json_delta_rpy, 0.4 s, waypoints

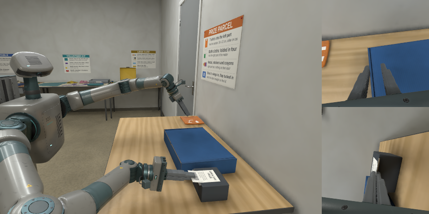R 765 -301 841, 99 0 -17, -17 0 -99, 0. L 873 187 961, 54 3 -84, 5 -100 0, 30. Base. Camera 557 -907 1302, 12 96 -26, 99 -13 1

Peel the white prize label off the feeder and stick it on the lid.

{"right": {"position": {"x": 5.0, "y": -0.6, "z": 20.0}, "rotation": {"roll": -0.3, "pitch": 11.7, "yaw": 0.0}}, "left": {"position": {"x": -0.4, "y": 0.4, "z": 0.3}, "rotation": {"roll": 0.0, "pitch": 0.1, "yaw": 0.0}}, "base": {"forward": 0.3, "left": 0.0, "turn_left": 0.0}}
